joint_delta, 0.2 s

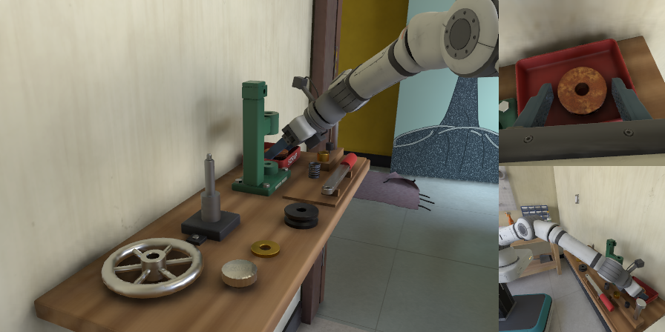R joints 30 67 48 51 40 104, 857 -327 26, 71 17 -69, 22 -97 -1, 69. Torso joints 426. Camera 214 382 314, 68 -66 -32, -69 -72 0

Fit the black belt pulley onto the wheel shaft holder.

R517428601540493442509
